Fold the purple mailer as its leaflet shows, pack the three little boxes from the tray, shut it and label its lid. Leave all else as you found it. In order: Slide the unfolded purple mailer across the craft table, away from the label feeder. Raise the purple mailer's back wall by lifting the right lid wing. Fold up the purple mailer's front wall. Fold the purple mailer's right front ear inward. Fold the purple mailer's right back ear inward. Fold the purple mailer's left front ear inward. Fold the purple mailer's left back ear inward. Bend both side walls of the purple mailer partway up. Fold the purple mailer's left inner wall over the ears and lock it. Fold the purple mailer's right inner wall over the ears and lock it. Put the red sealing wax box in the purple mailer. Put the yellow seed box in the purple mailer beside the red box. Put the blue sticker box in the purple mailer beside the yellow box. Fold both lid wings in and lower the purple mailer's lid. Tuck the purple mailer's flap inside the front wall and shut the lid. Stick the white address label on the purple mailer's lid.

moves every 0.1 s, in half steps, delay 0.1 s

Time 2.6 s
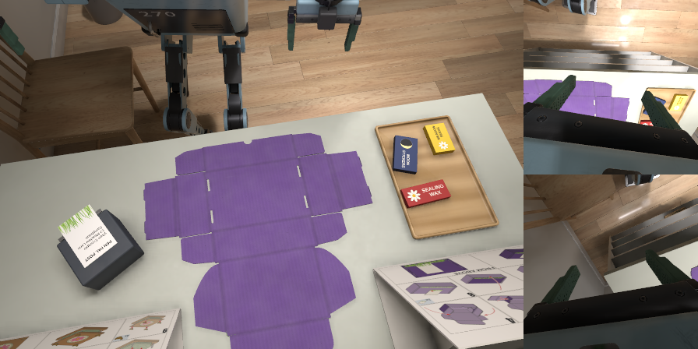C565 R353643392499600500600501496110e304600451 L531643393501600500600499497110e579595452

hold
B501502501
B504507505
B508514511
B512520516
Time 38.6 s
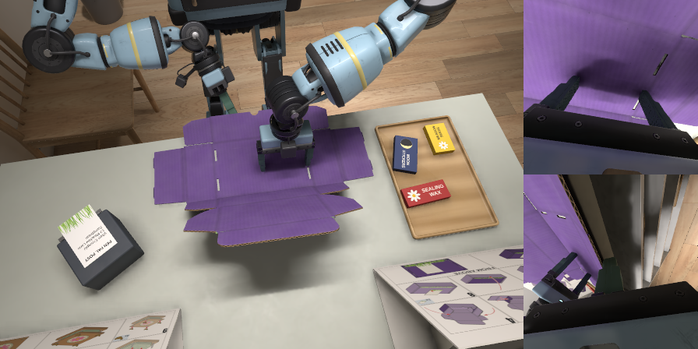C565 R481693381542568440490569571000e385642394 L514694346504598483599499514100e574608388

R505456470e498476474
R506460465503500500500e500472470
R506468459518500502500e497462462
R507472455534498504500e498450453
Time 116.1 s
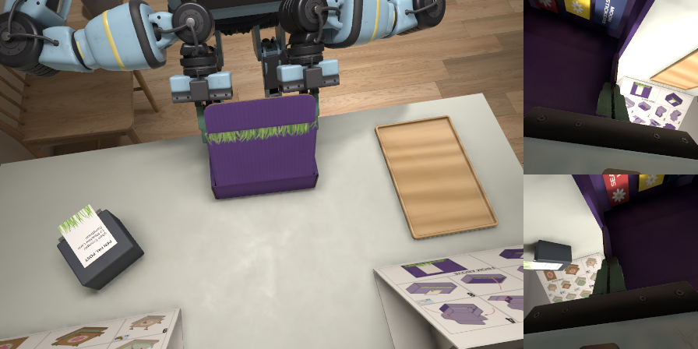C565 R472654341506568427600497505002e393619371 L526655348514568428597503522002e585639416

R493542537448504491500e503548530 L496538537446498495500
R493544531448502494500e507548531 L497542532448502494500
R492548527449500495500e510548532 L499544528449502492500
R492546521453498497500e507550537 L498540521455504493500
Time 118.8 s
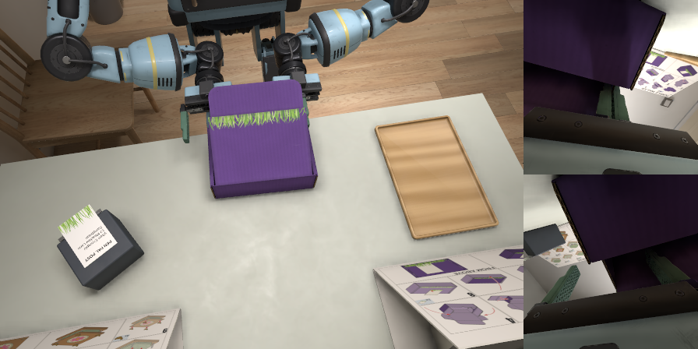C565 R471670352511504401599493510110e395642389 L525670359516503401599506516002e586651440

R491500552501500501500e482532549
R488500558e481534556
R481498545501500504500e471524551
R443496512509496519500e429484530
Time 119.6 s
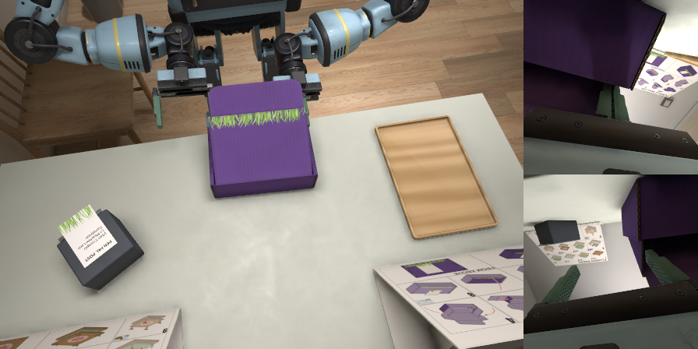C565 R454669359515522404597516519110e373637399 L525670359516503401599506516002e586651440

R489488456538466552500e462412459
R500482459538466550500e482416454
R506484465539464548500
R512480475538460544500
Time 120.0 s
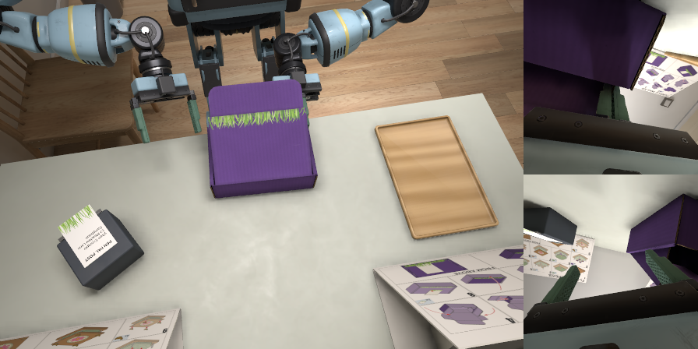C565 R450666349523554419577541549110e363618390 L524671359516503401599506516002e586651440

R516476482538458541500
R524468494540456537500
R531462507540452531500
R540458517541448527500
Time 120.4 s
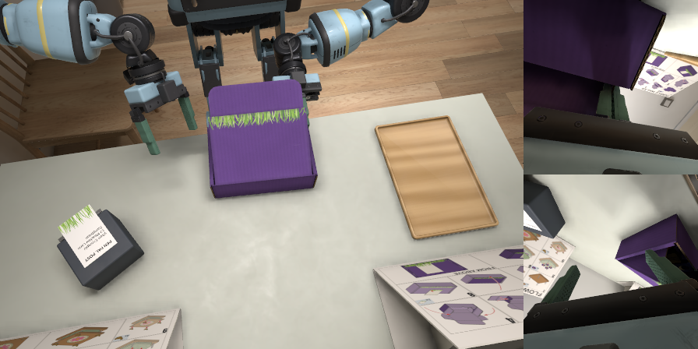C565 R454660345523580445545542579110e365602380 L525670359516503401599506516002e586651440

R549452523543446526500
R571452530540450523500e580446442
R596458534532456517500e604460439
R613470534521468511500e620478444
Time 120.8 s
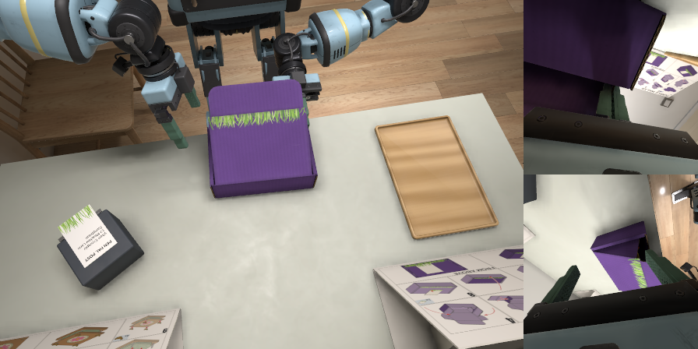C565 R465650349522595479504520598110e377589369 L525670359516503401599506516002e586651440

R620484533511480506500e624494454
R592502524504490502500
R542526510
R506532503500500500500
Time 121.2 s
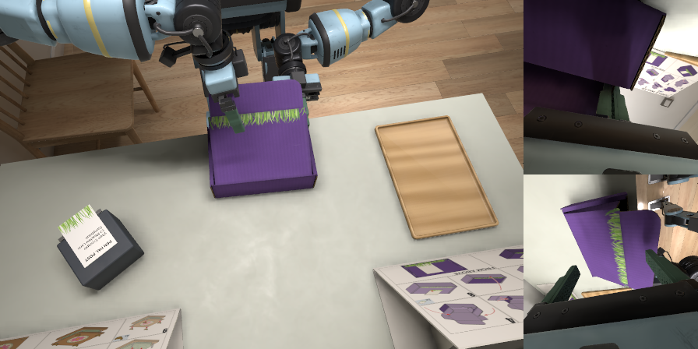C565 R488646355519598493486510599110e401587360 L525671359516503401599506516002e586651440

hold
hold
hold
L500500500500500500540
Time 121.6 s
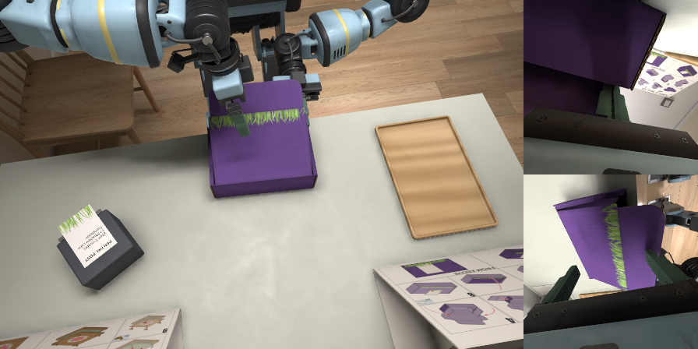C565 R489650356519598493486510599110e402589360 L525670359516503401599506516002e586651440

L500500500500500500540
L500500500500500500540
L500500500500498500540
L500500500500498500540
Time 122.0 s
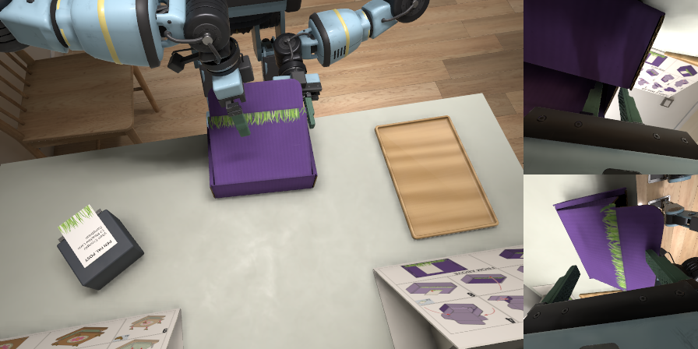C565 R489650356519598493486510599110e402589360 L525671359516503401599506516035e586651440

L500500500500500500540
R500502500 L500500500500500500540
L500500500500500500532
hold
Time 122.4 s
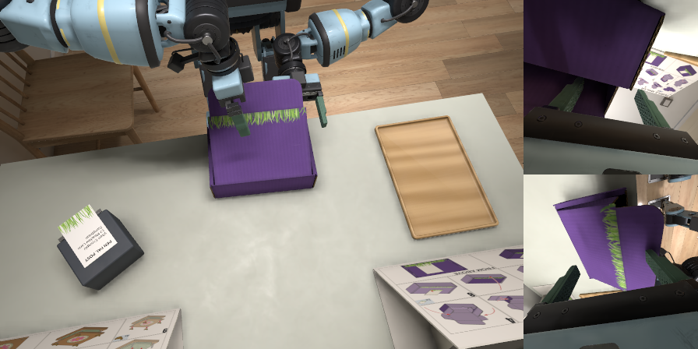C565 R489650356519598493486510599110e402589360 L525671359516503401598506517092e586651440

hold
hold
L498500518
L493498545
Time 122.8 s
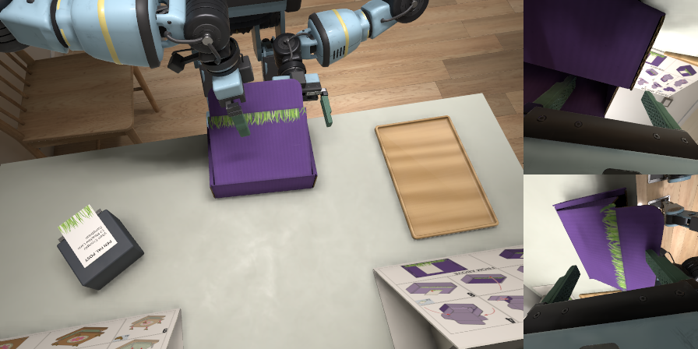C565 R489650356519598493486510599110e402589360 L525671359516503401598506516110e586651440

R500500500 L492498559
L496496555
L532498538504502499500e537480523
L587504523513504496500e583444525
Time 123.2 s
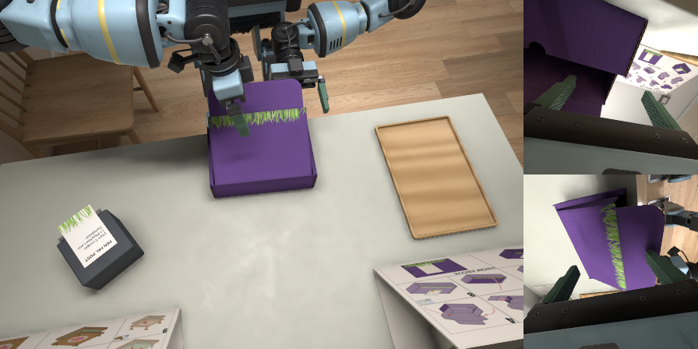C565 R489650356519598493486510599110e402589360 L523670370516503401598506516110e586652446

L616504496526504495500e604418518
L613500469541504497500e597406505
L580496448549504503500e569418483
L541494438551502505500e537442460
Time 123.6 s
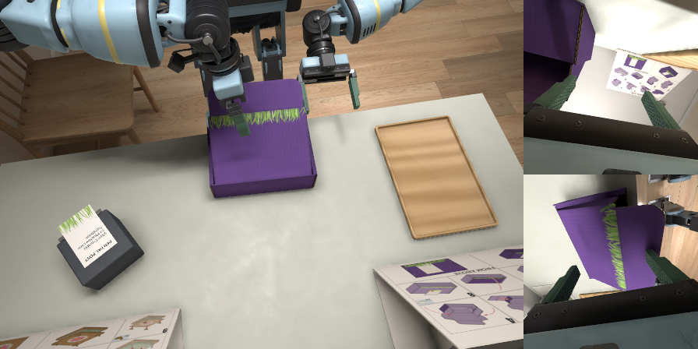C565 R489650356519598493486510599110e402589360 L544671369514522403599501514110e605637449

L515494437549500506500e514460444
L508494438549500506500e505466435
L504494439549502509500e499466431
L501494439549502509500e490470427
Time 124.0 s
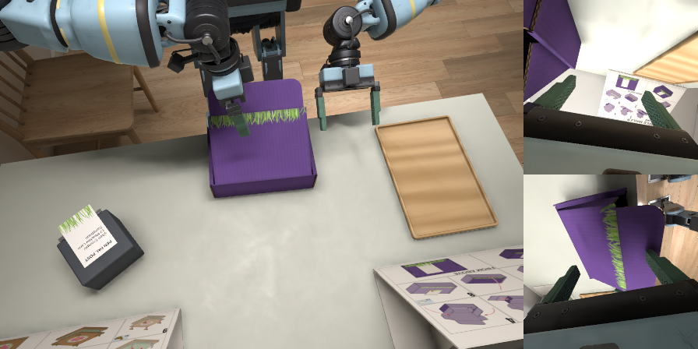C565 R489650355519598493486510599110e402589360 L551669356512555417599500514110e610627439

L494490432551502511500e473486427
L479492424556504514500e449506419
L466490422559506519500e433504404
L456488426556506519500
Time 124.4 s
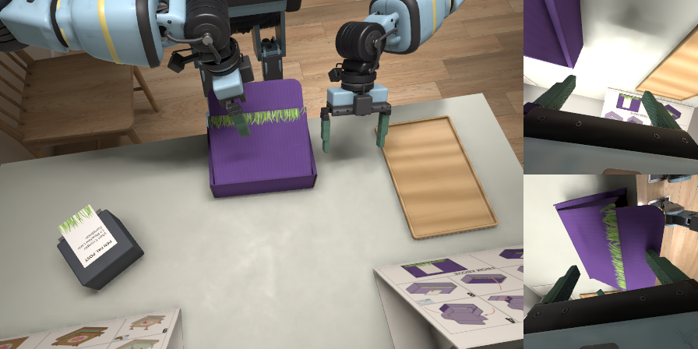C565 R489650356519598493486510599110e402589360 L549667341505582444599503513110e605624423

L452490436549506518500
R500508503 L441492442543506517500
R498542515503500500500 L413502455536504516500
R496574525506500500500 L385512467528502512500
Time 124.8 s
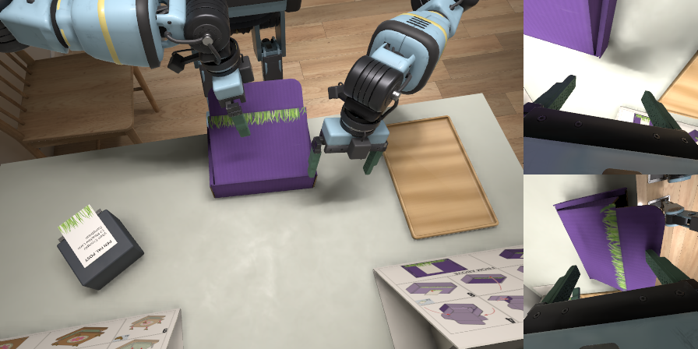C565 R489651356519598493486510599110e402589360 L539665326490597478599513511110e588620402

R495588527501500499500 L371518478519500509500
R496582520493500498500 L377528485514500509500
R498574513490500498500e505534506 L409560502508500506500
R500560506487500498500 L448588518504500504500
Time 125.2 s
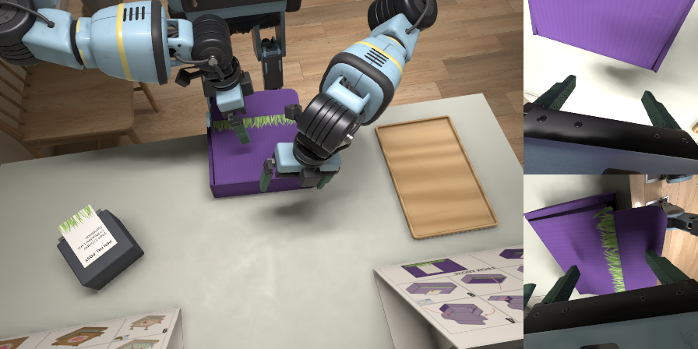C565 R488667361519598493487509599110e402599361 L513668321481598495597519513110e563619389

R501538501479500498500 L478578523
R503516497468500497500 L492548521
R503508492462500494500 L499522514e508508509
R502510487462500494500 Le507498502
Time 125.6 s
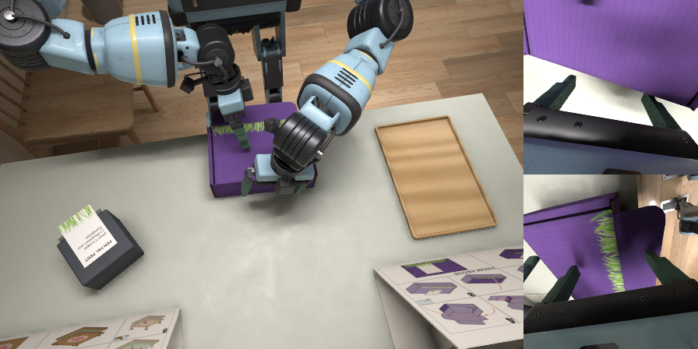C565 R488676361520596479487524596110e404604362 L505683325479598497597521513110e558626392

R502506485468500494500
R502502490473502495500
R496498517483502496500
R494494544
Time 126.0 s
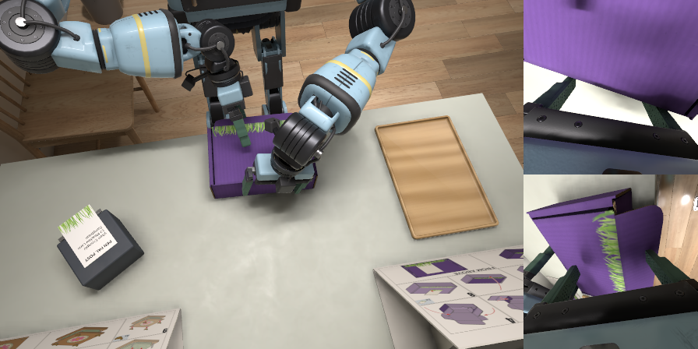C565 R488676360524588458488545588110e404607363 L505684326479598497597521512110e559626392

R492486556500500500500
R494474546504500502500
R499466520514500503500
R504466496520500504500
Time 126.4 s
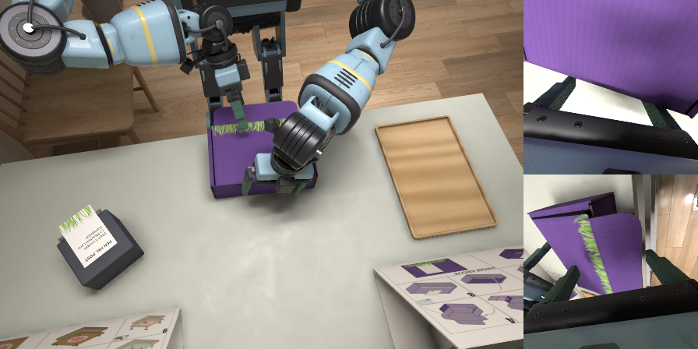C565 R487673370524587457488546588110e405609363 L505684326479598497597521513110e559626392

R502478490514500501500
R502492496506500500500
Re502492496
R500500500
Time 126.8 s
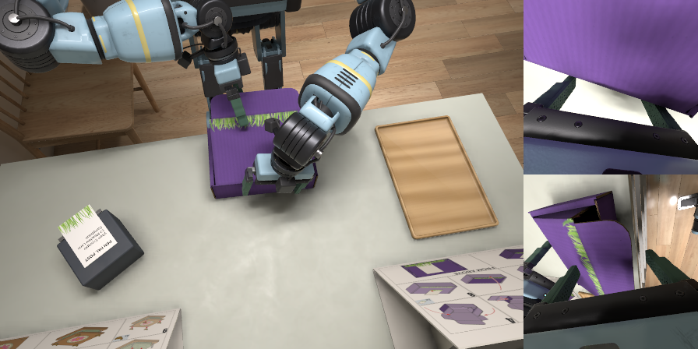C565 R487668369523591466487537592110e404605362 L505684326479598497597521513110e559626392

hold
hold
R500500497504500502500
R502498490530502505500e483516508 L497500500
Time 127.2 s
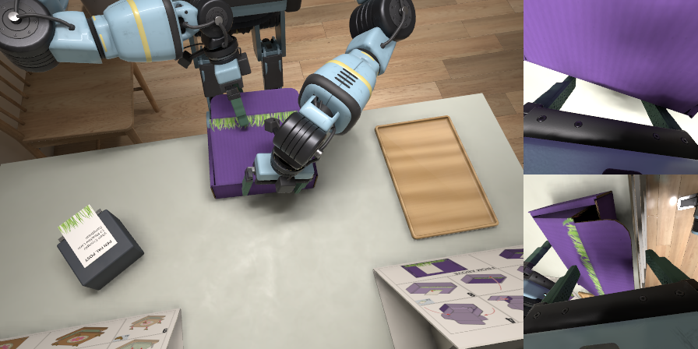C565 R487668369522591466487537592110e404604362 L505684326479598497597521513110e559626392

R504492483556504508500e478538515 L496500501500504500500
R504490478542502505500e485544516
R504496475504500499500e494528511
R504502472478500496500e497510506
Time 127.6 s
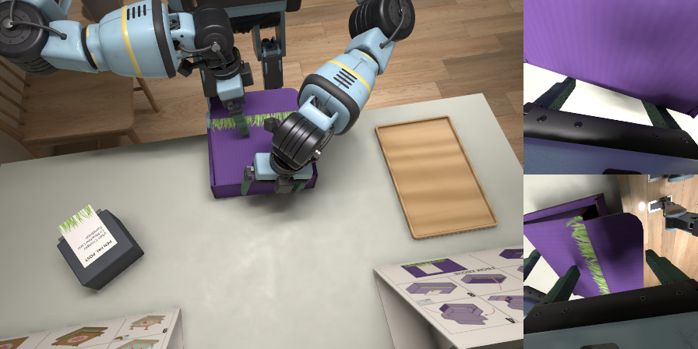C565 R488667366518598491488511599110e401610364 L505684326479598497597521511110e559626392

R504504469472502496500
R504508461478502496500
R505512452485500498500
R506516448494502500500
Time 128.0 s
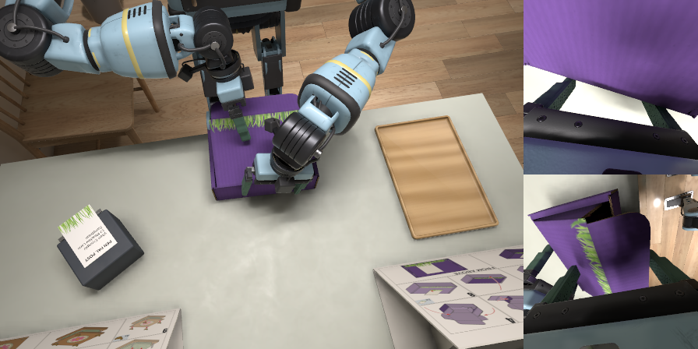C565 R489668360521595477488526596110e401611365 L505684325479598496597521511110e558625392

R508516452504502502500
R506510465507500502500
R504504480504500499500
R498490507499500499500
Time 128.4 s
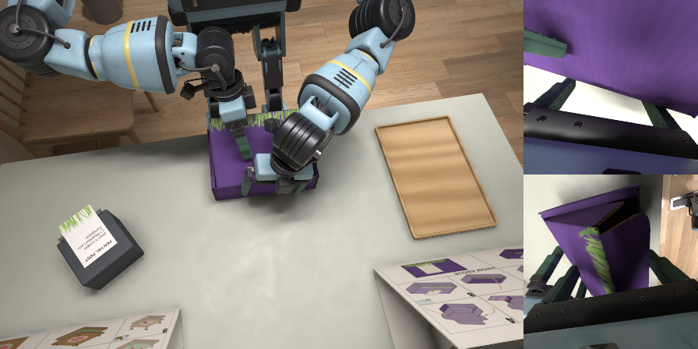C565 R490671351520596479488524596110e402611365 L505684325479598497597521511110e558625392

R493472537
R491460549504502502500
R493456545518502502500
R496452534531500504500
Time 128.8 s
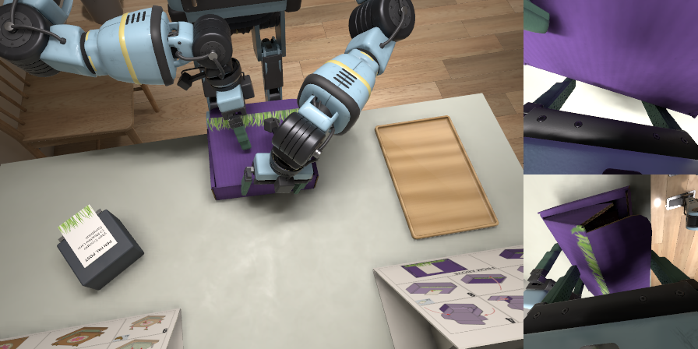C565 R489666357520596480489523597110e401610365 L505684326479598497597521511110e558626392

R498448521537498504500
R500454503534498504500
R501466483528500504500
R502482482517500504500
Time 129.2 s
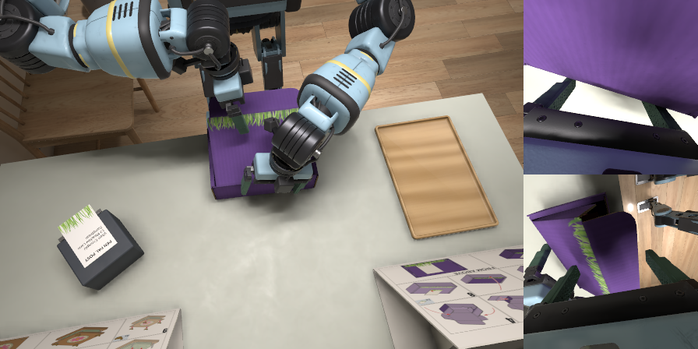C565 R488656362518598503488499599110e402606363 L505684326479598497597521511110e558626392

R502492490507500502500
hold
hold
R500516500499500499460 L501500501
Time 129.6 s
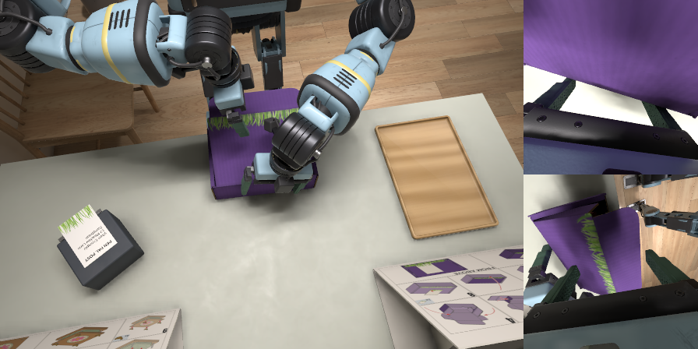C565 R488653359516598511488491599110e403604362 L505684326479598497597521511110e558626392

R500530500497498500500e497508503 L503500500500498500500
R499534499487498498500e494506503
R502526496476500498500
R502522493472500496500
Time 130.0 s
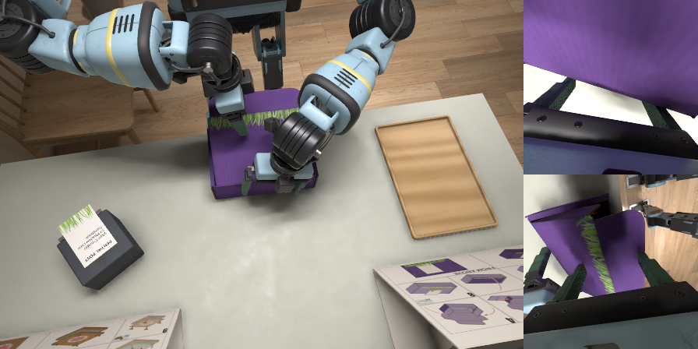C565 R488658359517598507487495599078e403605363 L505684326479598497597521512110e559626392

R502522487470500495500
R502524482478500496500
R504526478487500498500
R502524476497500500500
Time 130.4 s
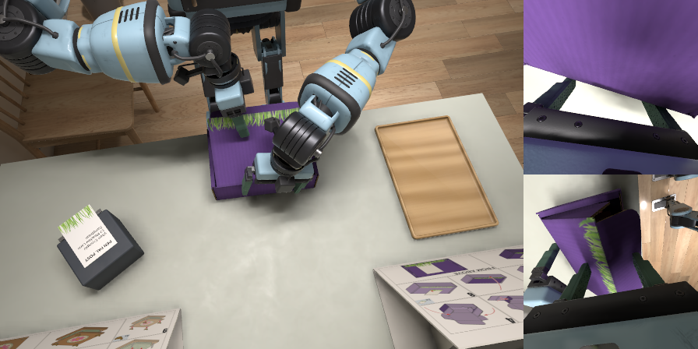C565 R489663357519597489487514598070e401607364 L505684326479598497597521512110e559626392

R504524480506500500500
R502524487
R500524494500500500500
R499526501489500500500
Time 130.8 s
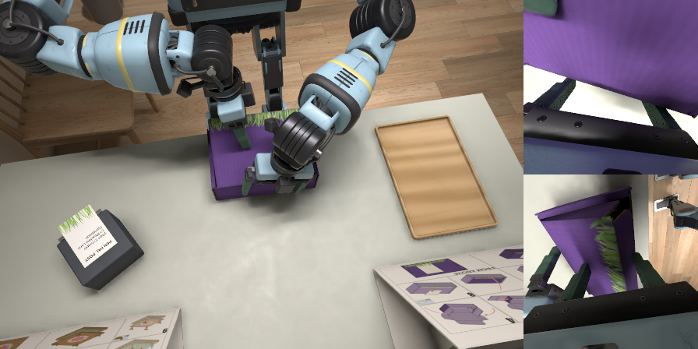C565 R489667353519598490487513598070e402609364 L505684326479598496597521512110e559626392

R500526506482502498500
R498524510490502498500
R498526513506500500500
R496530517520498504500
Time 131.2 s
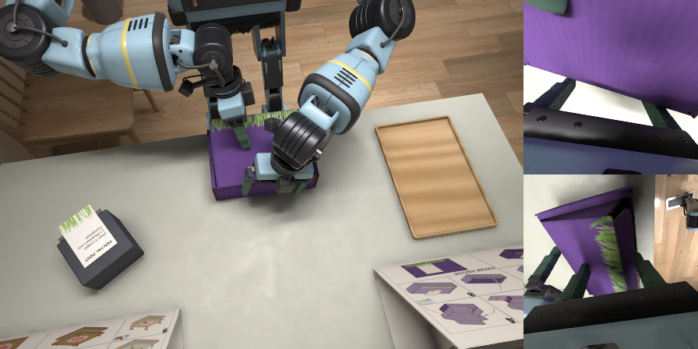C565 R489670354521596480488523597071e401611365 L505684326479598496597521512110e559626392

R496536522530498505500
R496542525535498506500
R495550527538498506507 L499498501
R496556525539498507500 L500482492
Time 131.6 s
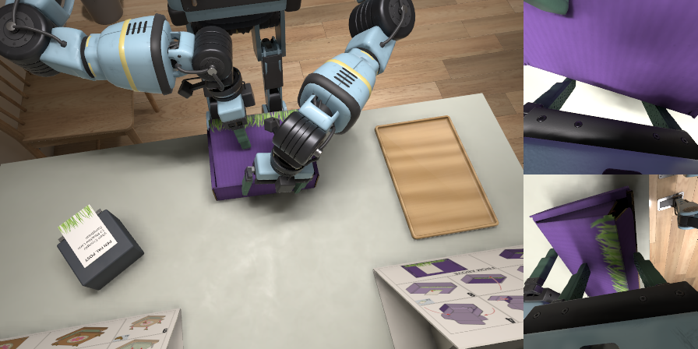C565 R489669355520597488488515598073e402611365 L505684326479598496597521512110e559626392

R495558527538498506500 L502460485
R500502497500500500500 L501506499500500500500
hold
R503504494
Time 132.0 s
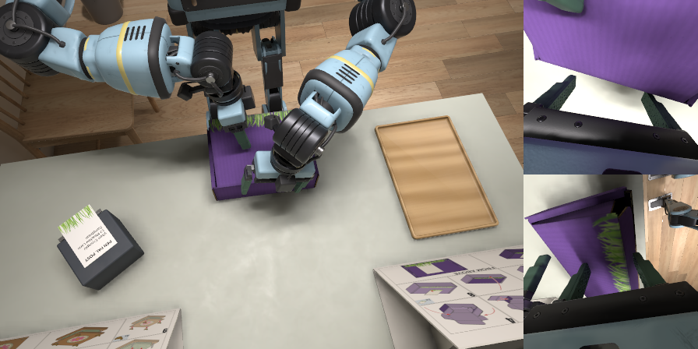C565 R489669355519598493488509599071e402610365 L505682325479598497597521512110e558625391

hold
hold
R499500501479498498500
R497496503459498497500
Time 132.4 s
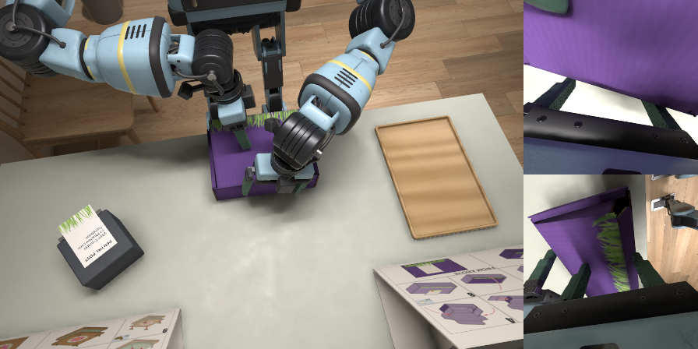C565 R489669354519598492488510599070e402611364 L505684326480598497597521513110e559626392

R497498497465498497500
R499504490485498498500
R501510483503500500500
R499516482511500503500
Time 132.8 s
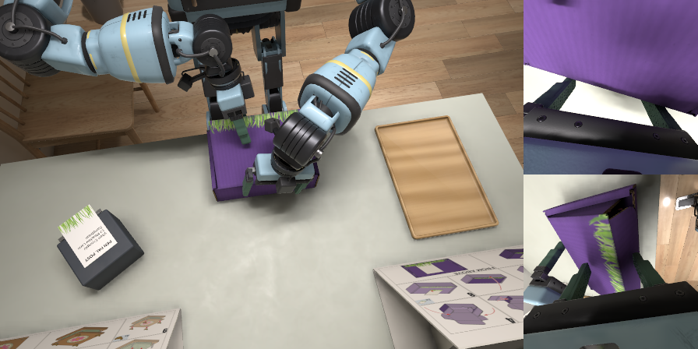C565 R489668355522594473486531594070e401611365 L506684325480598496597521513110e558626392

R501516483508500503500
hold
hold
hold
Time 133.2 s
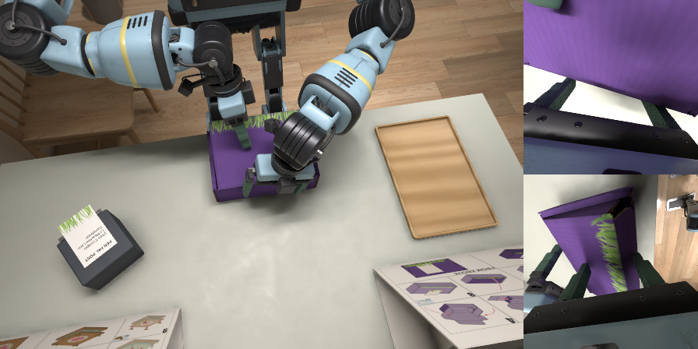C565 R489668354520596480486523596071e402610365 L506684325480598496597520514110e558626392

R498504486510500502500
R499496482522498504500
R502490482522498504500
R502488487518500502500
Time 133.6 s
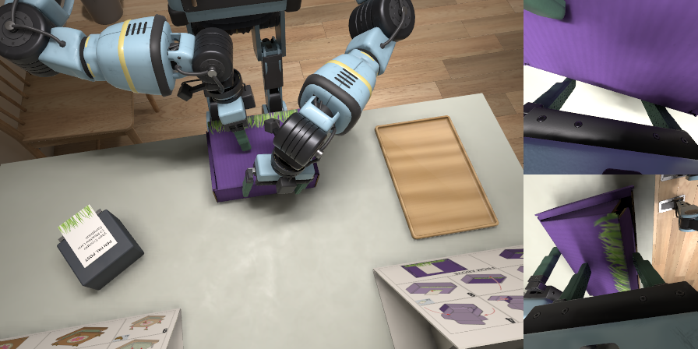C565 R489668352519598489485514598070e402610364 L506684325480598496597521514110e559626392

R502492493511500500500
hold
R500500497
hold
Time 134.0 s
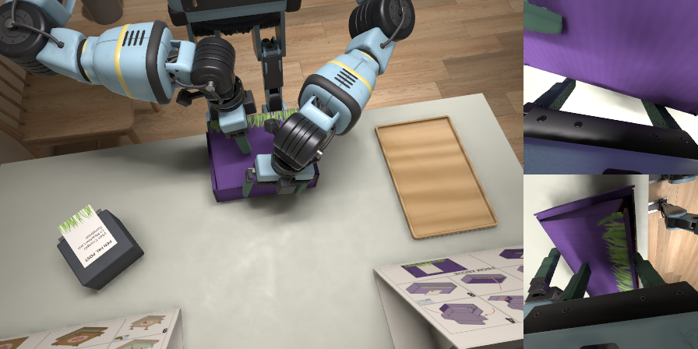C565 R489667351518598498485504599070e404609364 L506684325480598496597521513110e558626392

R500504497
R499512499
R497524500497500500500
R497526503490500498500
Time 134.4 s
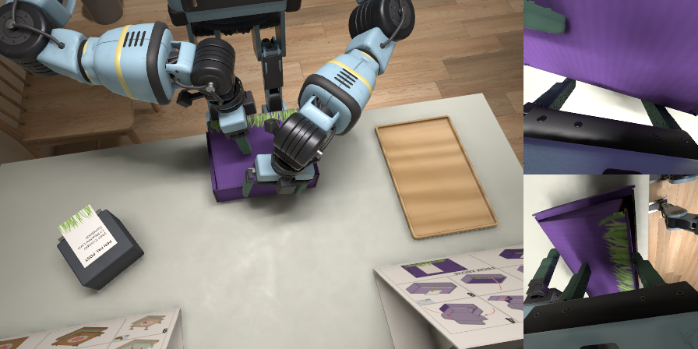C565 R489668351518598498485505599070e404609364 L506684325480598496597521514110e558626392

R496526504485500498500
R496522504483500499500
R497518506486500499500
R498512504493500498500
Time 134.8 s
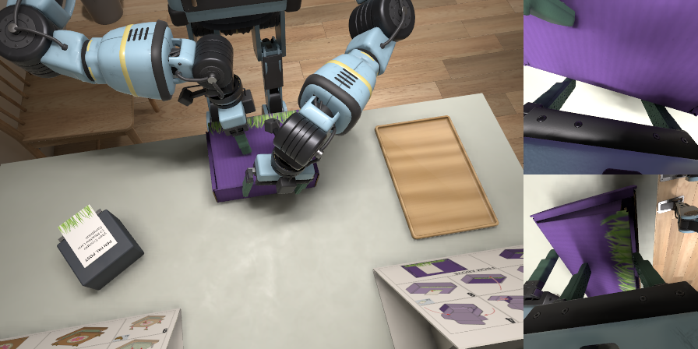C565 R489672352520597486485517597071e402611365 L506684325479598496597521513110e558626392

R499506501499500499500
hold
hold
R497506506504500502500
R495512513510500502500
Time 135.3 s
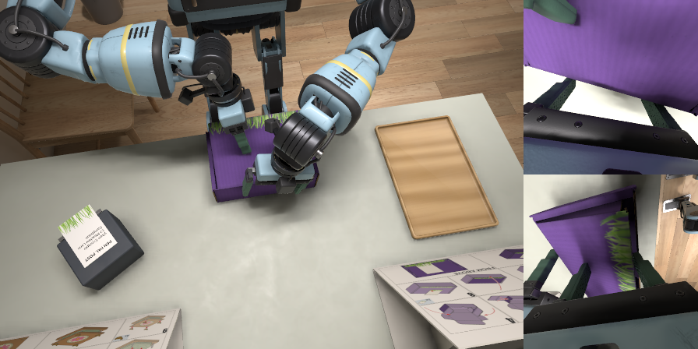C565 R489672353521596484485520597071e401612365 L506684325479598496597521513110e559626392

R494516517517498504500
R495518518524498505500e507498499 L500500500
R496518517527500505500
R498520513530500505500 L500498497
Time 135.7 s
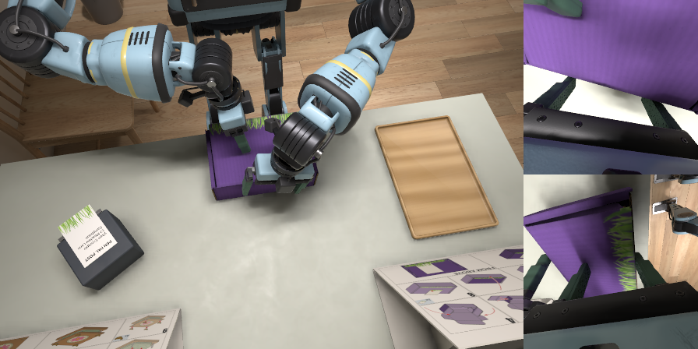C565 R488674355519598493484510598072e402612366 L505684326479598497597521512110e558626392

R497524511527500505500 L506486492500496500500
R498520507524500505500 L511466482500492500500
R497498506520500504507 L509438483
R498474504 L505424493
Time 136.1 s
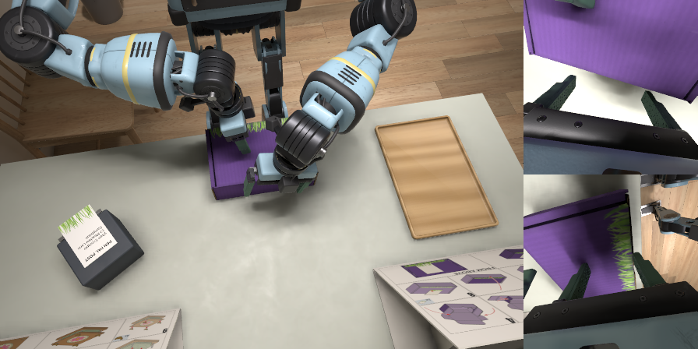C565 R488676356516598506484497599070e403613365 L507679324479598496596521516110e559624391

R500468500 L501444499
L500480503
L500502503503500500500
hold
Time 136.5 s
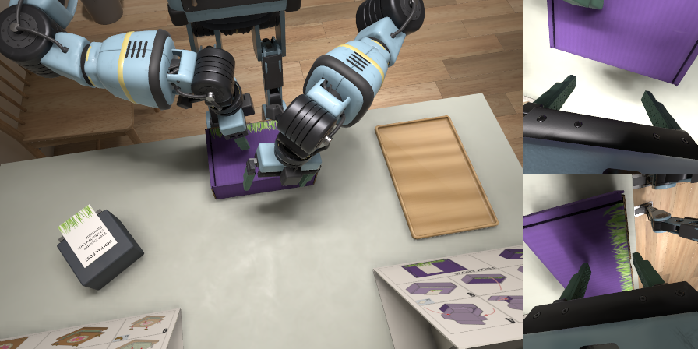C565 R488672356516598509484493598070e403611365 L507670323480598496597521516110e561620390

hold
hold
hold
R476500495469502502460 L492466515500500497460
